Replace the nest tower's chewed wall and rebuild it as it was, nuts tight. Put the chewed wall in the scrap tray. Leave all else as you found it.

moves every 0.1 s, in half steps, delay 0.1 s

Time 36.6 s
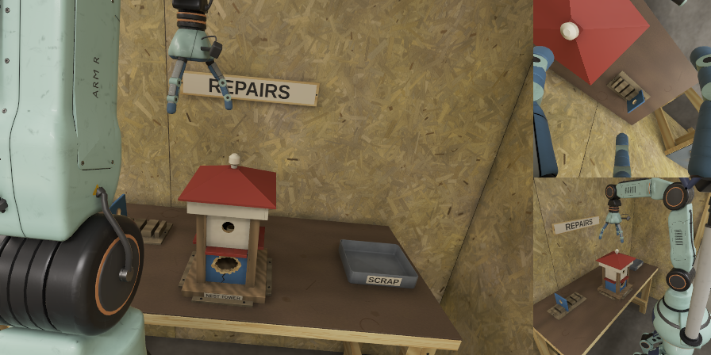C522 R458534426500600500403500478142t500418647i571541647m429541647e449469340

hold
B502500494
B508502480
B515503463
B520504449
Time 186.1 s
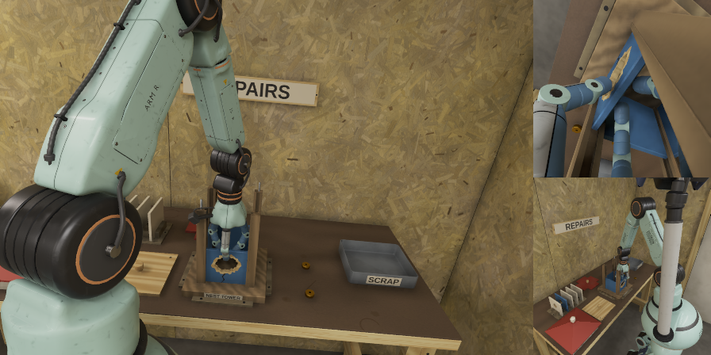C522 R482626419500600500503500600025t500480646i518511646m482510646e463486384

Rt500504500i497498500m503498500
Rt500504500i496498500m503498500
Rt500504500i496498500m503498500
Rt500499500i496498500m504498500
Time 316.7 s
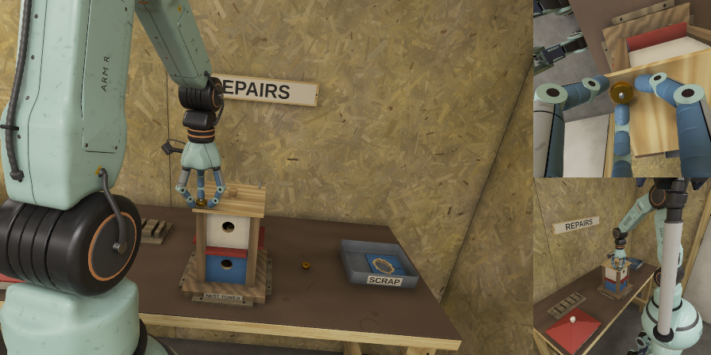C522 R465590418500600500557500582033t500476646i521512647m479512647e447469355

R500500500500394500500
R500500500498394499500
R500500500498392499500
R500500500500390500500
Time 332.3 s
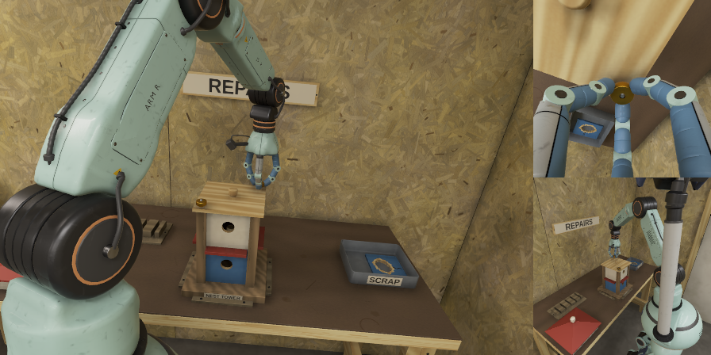C522 R500589451500600500532500595020t500483646i515509646m485510646e465485382

R501500498500608500500
R501500498500608500500
R501500498500608500500
R501500498500606500500
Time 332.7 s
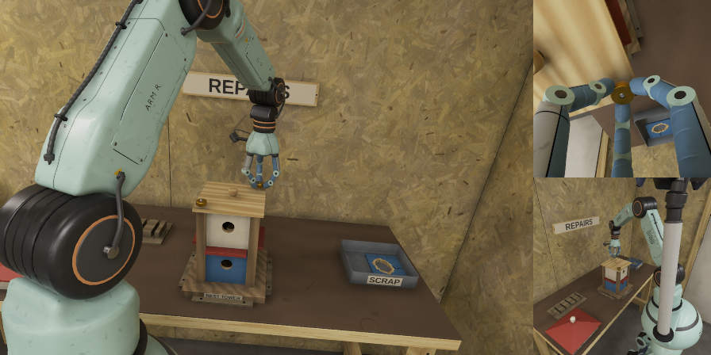C522 R500589451500600500595500532020t500482646i515509646m485510646e465486383

R501500498500608500500
R501500498500606500500
R502500496500606500500
R502500496500608500500
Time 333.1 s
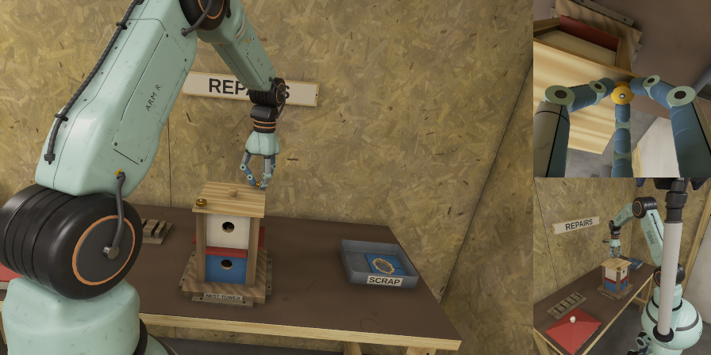C522 R500589451500600499592500462020t500482646i515509646m485510646e465486383

R501500498500606500500
R501500498500608500500
R501500498500608500500
R499500497500608500500
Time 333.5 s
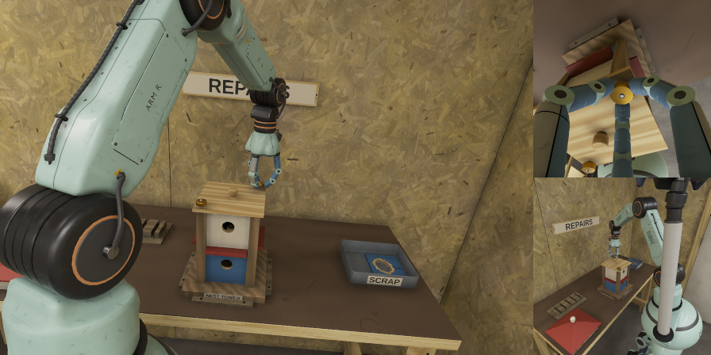C522 R500589451499600500526500403020t500482646i515508646m484509646e465486383

R499500497500600500500
R501500498500562500500
R501500498500520500500
hold
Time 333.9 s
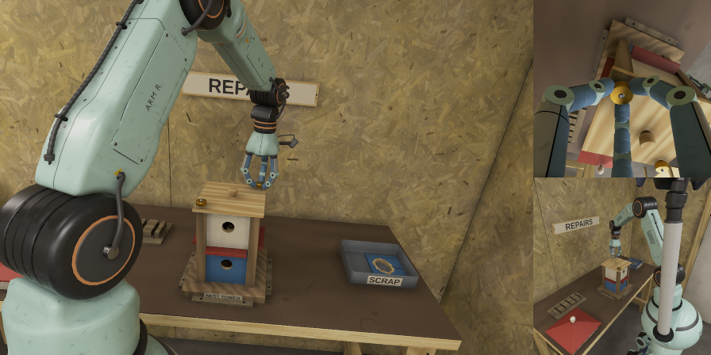C522 R500589451499600500479500402020t500482646i515508646m484509646e465486382

hold
R500500500500510500500t500510496i487494494m512494495
R500500500500514500500t500503498i496498498m504498498
R498500499500472500500t500499500i501500500m499500500
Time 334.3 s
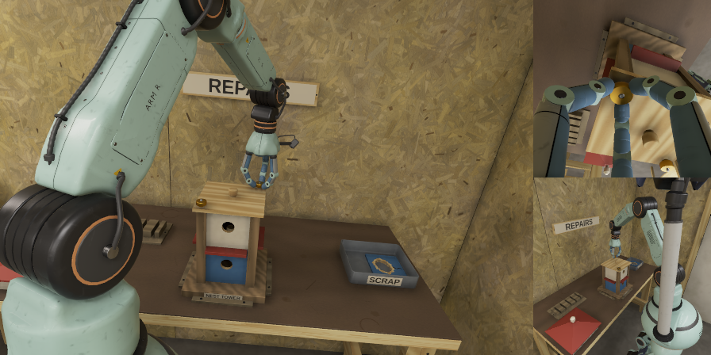C522 R500589451500600500474500404020t500482646i515509646m484509646e465486382

R498500499500422500500t500497500i503502500m497501500
R500500500500402500500t500496500i504502500m496503500
R500500500500398500500
R500500500500396500500t500498500i503501500m499501500
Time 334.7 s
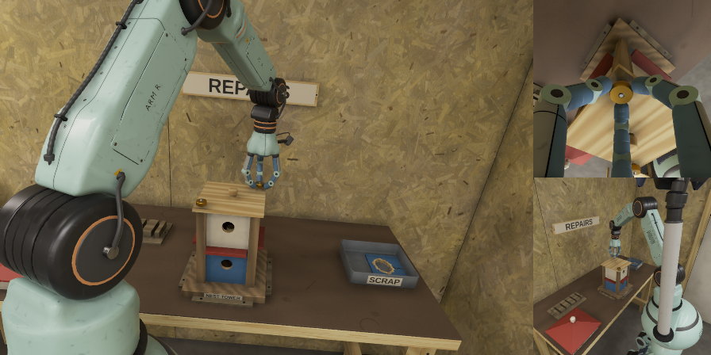C522 R500589451499600500529500404028t500478647i518511647m481511646e465486382

R500500500500398500500i502501500
R500500500500396500500t500499500m500501500
R500500500500396500500i501501500m499501500
R500500500500394500500
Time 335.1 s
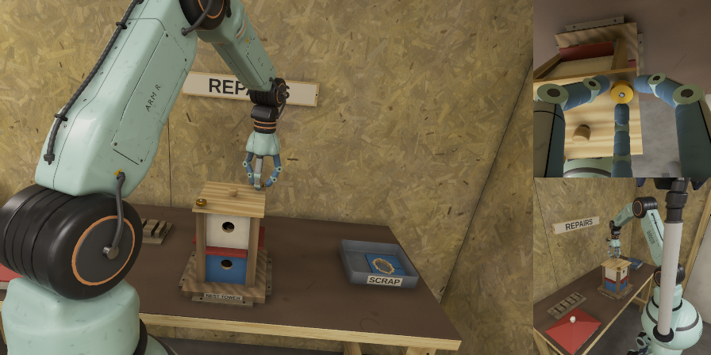C522 R500589451499600500588500453031t500476647i521512647m480512646e465486383

R500500500500394500500
R500500500500398500500
R500500500500398500500
R500500500500398500500
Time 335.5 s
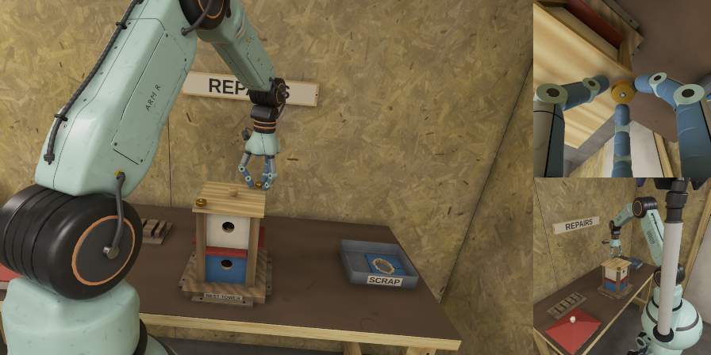C522 R500589451500600500595500530033t500476647i521512647m479512646e465486383

R500500500500398500500
R500500500500396500500
R500500500500398500500
R500500500500396500500
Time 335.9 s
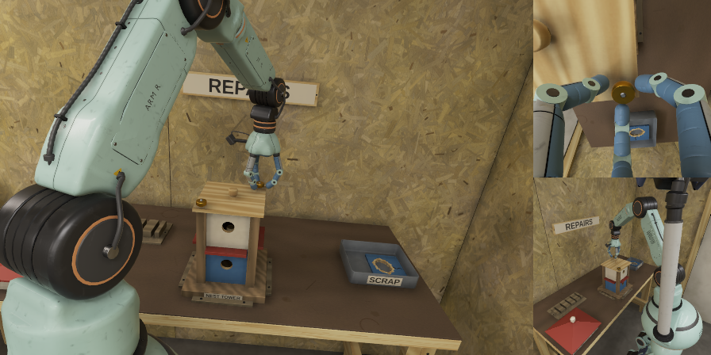C522 R500589451500600500547500589033t500476647i521512647m479512646e465485382

R500500500498396499500
R500500500498396499500
R500500500500398500500
R500500500500396500500
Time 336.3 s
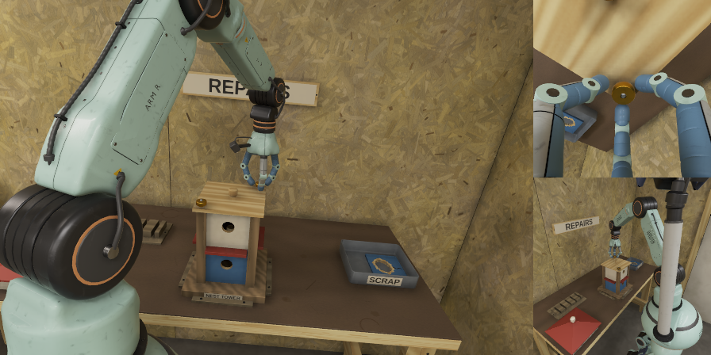C522 R500589451500600500470500595033t500476647i521512647m479512646e465485382

R500500500500396500500
R500500500500396500500
R500500500500398500500
R500500500500396500500
